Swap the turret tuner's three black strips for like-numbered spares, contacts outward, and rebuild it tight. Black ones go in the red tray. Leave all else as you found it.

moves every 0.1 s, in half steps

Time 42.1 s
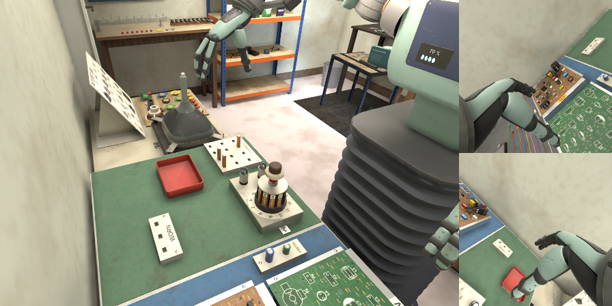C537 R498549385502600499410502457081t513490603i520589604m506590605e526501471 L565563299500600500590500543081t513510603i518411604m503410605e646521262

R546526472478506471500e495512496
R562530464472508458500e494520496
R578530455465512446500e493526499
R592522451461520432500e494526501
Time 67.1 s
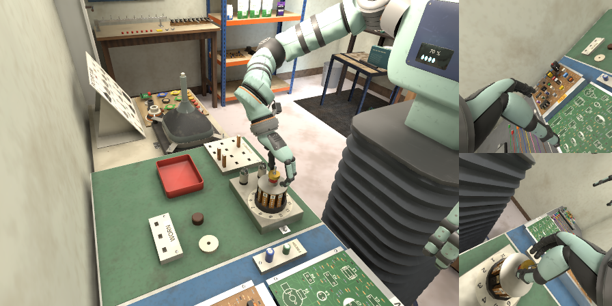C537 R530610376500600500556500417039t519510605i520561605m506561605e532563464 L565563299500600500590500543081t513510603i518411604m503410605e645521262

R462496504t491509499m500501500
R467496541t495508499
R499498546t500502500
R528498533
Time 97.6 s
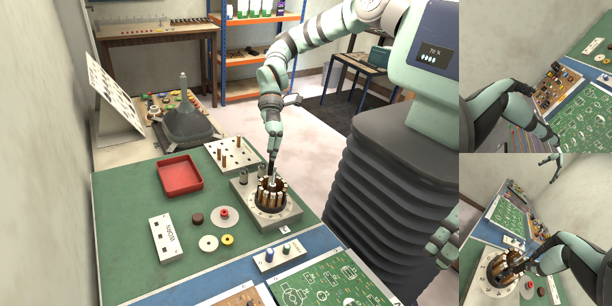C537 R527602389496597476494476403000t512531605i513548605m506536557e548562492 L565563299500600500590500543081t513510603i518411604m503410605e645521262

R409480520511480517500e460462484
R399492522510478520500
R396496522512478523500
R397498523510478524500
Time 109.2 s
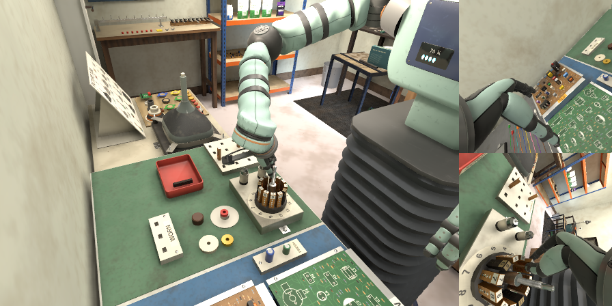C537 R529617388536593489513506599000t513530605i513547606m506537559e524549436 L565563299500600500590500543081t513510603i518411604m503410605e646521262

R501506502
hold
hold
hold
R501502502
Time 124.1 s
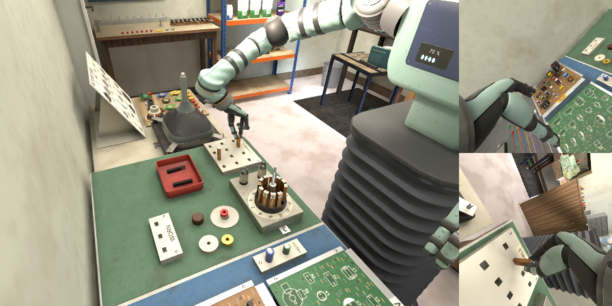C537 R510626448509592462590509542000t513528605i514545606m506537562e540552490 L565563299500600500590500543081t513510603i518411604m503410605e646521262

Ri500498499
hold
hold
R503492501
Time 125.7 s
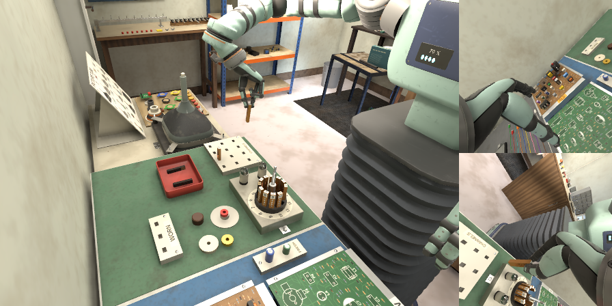C537 R517589431499593463598508518001t513527605i514544606m506537560e538531495 L565563299500600500590500543081t513510603i518411604m503410605e645521262

R541492391497546499500e483518475
R543498390497546499500
R543496390496546497500
R543498390496546497500
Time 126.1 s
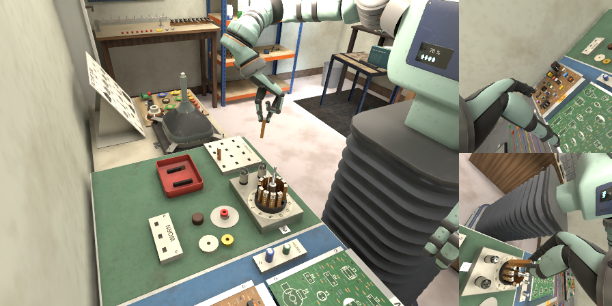C537 R526587404486593465598507481001t513527605i514544606m506537560e533536488 L565563299500600500590500543081t513510603i518411604m503410605e646521262

R543498390497544499500
R541496391497544499500
R540500399496542497500
R532520423497532499500
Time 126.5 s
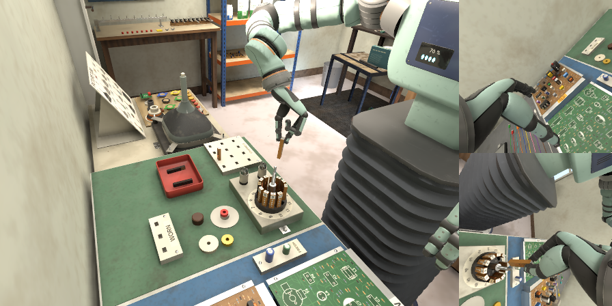C537 R534587382477593471587506451001t513527605i514544606m506537560e528542476 L565563299500600500590500543081t513510603i518411604m503410605e645521262

R521540449497520499500
R511546474496510500500
R505546493498504501500
R503538501
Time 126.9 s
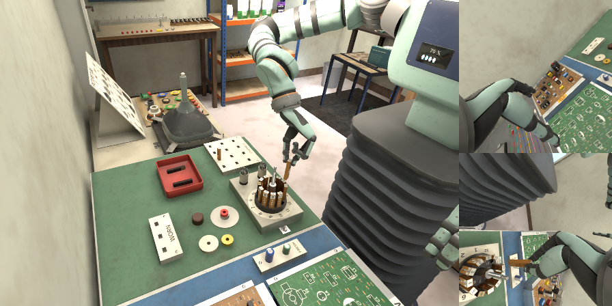C537 R537596374475593472582505443001t513527605i514544606m506537560e528550470 L565563299500600500590500543081t513510603i518411604m503410605e646521262

R502528504
R501516502
R502506499
R502502499
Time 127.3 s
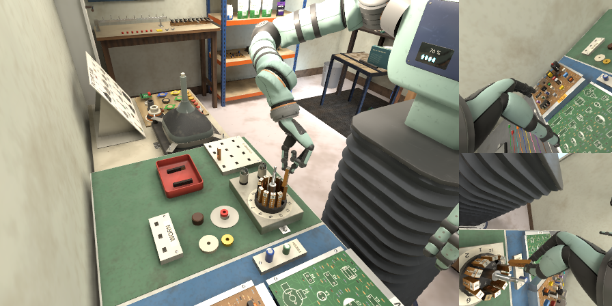C537 R537602374475593472582505443001t513527605i514544606m506537560e529553470 L565563299500600500590500543081t513510603i518411604m503410605e646521262

R501500502
hold
hold
hold
hold
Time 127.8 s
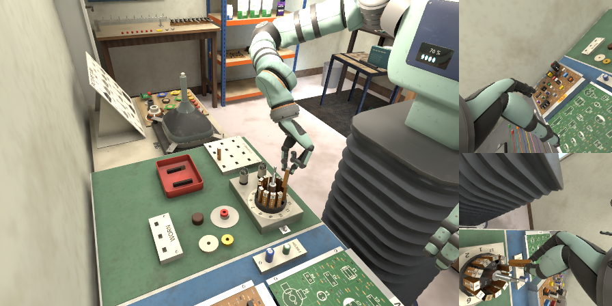C537 R537602375475593472582505442001t513527605i514544606m506537560e529553470 L565563299500600500590500543081t513510603i518411604m503410605e646521262

R501504502495502498500
R501514502491504496500
R501528502
R501536502499500498500
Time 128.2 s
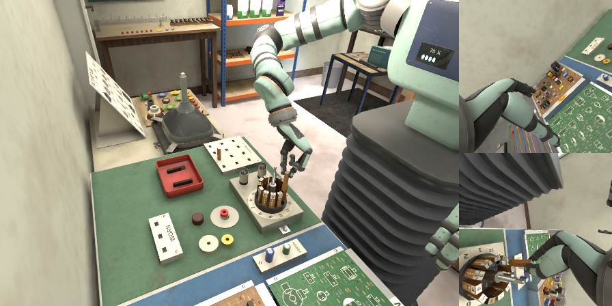C537 R537606374476592469581501441001t513527605i514544606m506537560e531556471 L565563299500600500590500543081t513510603i518411604m503410605e646521262

R504538503
R503536501
R501528502
R501518502
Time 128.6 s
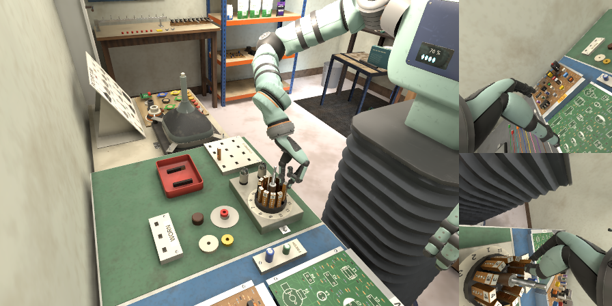C537 R537614374477592469581501441000t513527605i514544606m506537560e533561471 L565563299500600500590500543081t513510603i518411604m503410605e646521262

R503512501
R503510501
R501508502
R501506502
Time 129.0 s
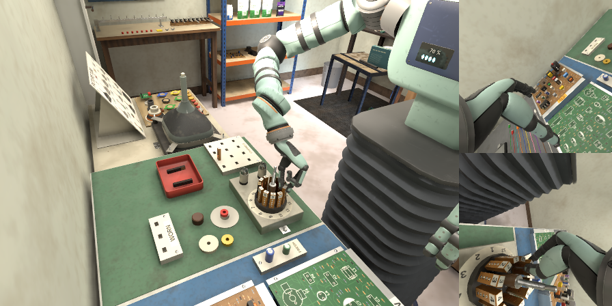C537 R537617374477592469581501441001t513528605i514544606m506537560e534562470 L565563299500600500590500543081t513510603i518411604m503410605e646521262

hold
hold
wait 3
R501498502
hold
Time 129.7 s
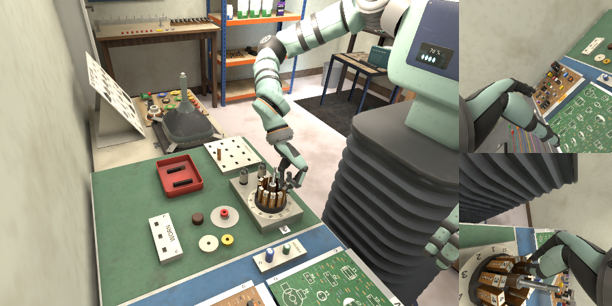C537 R537617374476592469581501441001t513528605i514545606m506537560e534562470 L565563299500600500590500543081t513510603i518411604m503410605e646521262

R501498502
hold
hold
R501502502
R501506502t500504499i500499499m500500499
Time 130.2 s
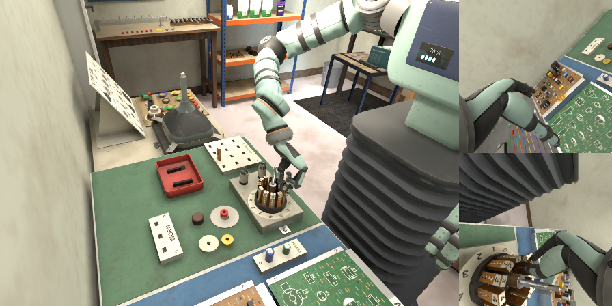C537 R537618375476592469581501441001t513528605i514545606m506537560e535563470 L565563299500600500590500543081t513510603i518411604m503410605e646521262

R503504501t500501500i500499500
Rt500499500i500501500m500500501
R503498501t500499500m500500501
Rt500498500i499503501
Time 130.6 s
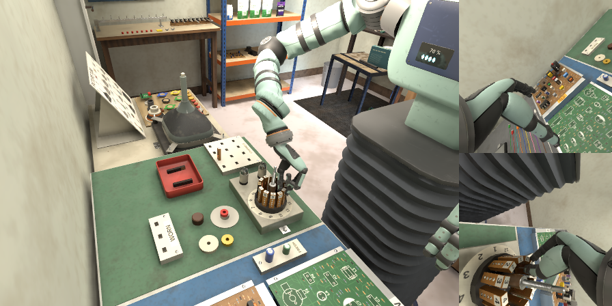C537 R537619374476592469581501441002t513526605i514544606m506537560e535563470 L565563299500600500590500543081t513510603i518411604m503410605e646521262

R503492501t500498500i499504501
R501486502t501496499i499509500
R501472502t500497499i499509499m500500501
R501458502t500500499i499506499
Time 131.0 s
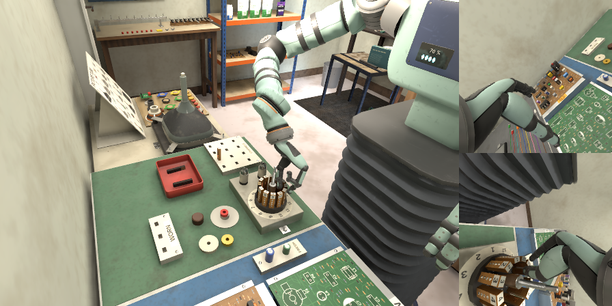C537 R537616374476592470581501441009t513522604i513550606m506537561e534562471 L565563299500600500590500543081t513510603i518411604m503410605e646521262

R501438502t500503500i500503500m500500502
R499424503499498498500i500501500
R488424506503488489500
R471434510510476479500
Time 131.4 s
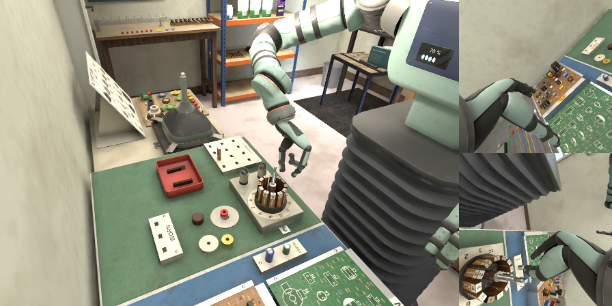C537 R536601375480593470583499444008t513525604i513553605m506537562e530553471 L565563299500600500590500543081t513510603i518411604m503410605e646521262

R457460513516462469500
R447484516520450465500
R446498514524446463500
R450506512526448467500
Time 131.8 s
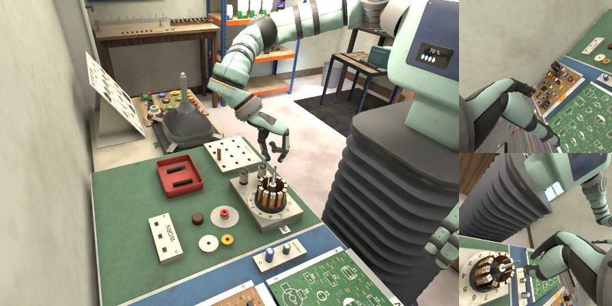C537 R526597379513598483595483473007t513525604i513553605m506537562e523546456 L565563299500600500590500543081t513510603i518411604m503410605e645521262

R464522509520460478500
R479540506513476491500e508526424
R492552506507488496500e516542452
R501556506
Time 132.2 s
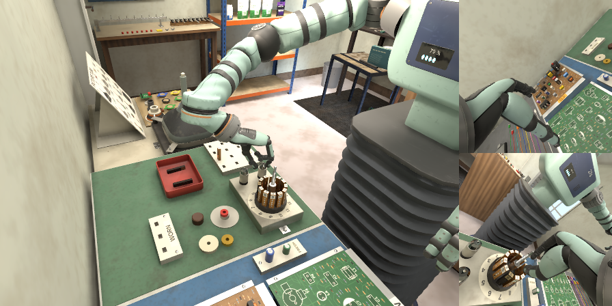C537 R521605380526596497596474491007t513525604i513553605m506537562e524550440 L565563299500600500590500543081t513510603i518411604m503410605e646521262

R502548504
R501534502e516530483
R501518502e512524489
R504508503
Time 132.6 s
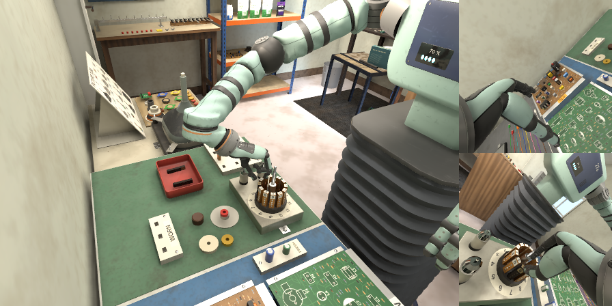C537 R521613380526596497596474491007t513525604i513553605m506537562e527556437 L565563299500600500590500543081t513510603i518411604m503410605e646521262

R504502503
hold
hold
R501508502
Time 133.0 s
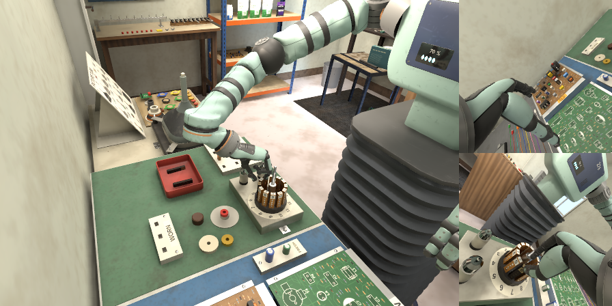C537 R521613380526597497596474491007t513525604i513553605m506537562e527556437 L565563299500600500590500543081t513510603i518411604m503410605e646521262

R500518500
R500520500
R501516502t500502500i500497500
R501510502t500504500i501495500
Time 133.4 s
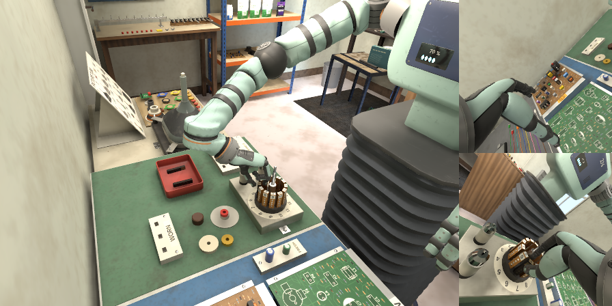C537 R521618380526597497596474491007t513526604i513553605m506537562e528558434 L565563299500600500590500543081t513510603i518411604m503410605e646521262

R501504502t500504500
R501500502t500504500i501495500
Rt500504500i500495500
Rt500501500
